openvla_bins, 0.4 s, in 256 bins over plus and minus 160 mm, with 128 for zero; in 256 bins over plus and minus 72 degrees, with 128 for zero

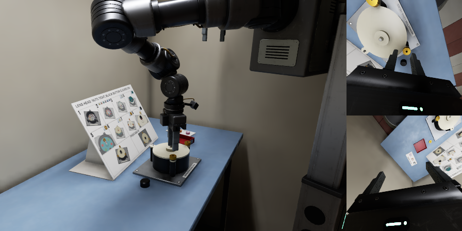R 184 -349 1125, -2 96 29, -76 17 -63, 110. L 0 102 867, -2 95 30, 35 29 -89, 34. Base. Camera 479, 2 -96 -29

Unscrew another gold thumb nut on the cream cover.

128 128 128 128 128 128 255 128 128 124 128 134 130 80 128 128 128
